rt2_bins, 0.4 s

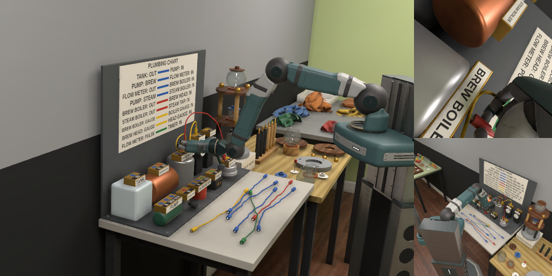R 637 -414 184, 34 -94 -6, 94 34 9, 1, tips 17 35 106, 18 57 108, 6 45 62. Base. Camera 1060 1523 777, -25 -93 -27, -97 24 6

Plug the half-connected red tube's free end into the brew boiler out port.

0 119 119 128 128 126 122 255 128 128 128 128 128 128 128 128 128 128 128 128
